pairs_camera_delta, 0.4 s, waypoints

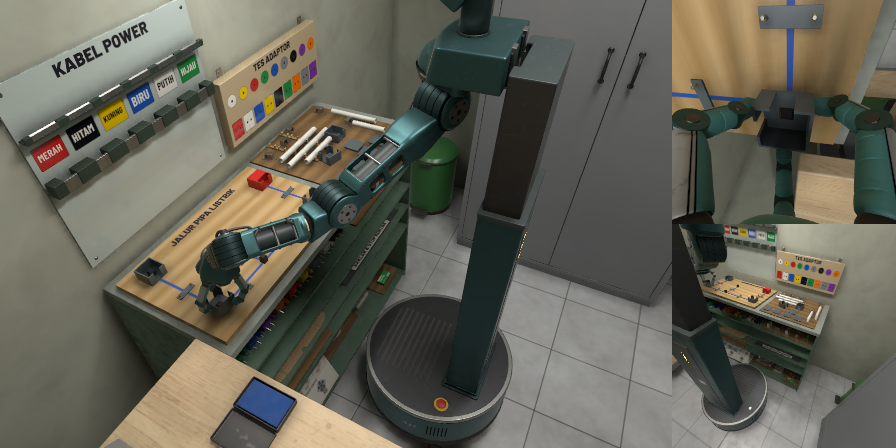R -286 181 1165, -15 74 65, 50 63 -60, 59, tips 0 -39 152, 34 20 152, -30 17 152. Base. Camera 1823, -6 -73 -68

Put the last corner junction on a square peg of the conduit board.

position x=+0 y=+8 z=+7 grip=-15 thumb thumb_x=+1 thumb_y=+15 thumb_z=-4 index index_x=-18 index_y=-18 index_z=-8 middle middle_x=+10 middle_y=-4 middle_z=-3 | base forward=+0 left=+0 turn_left=+0.0
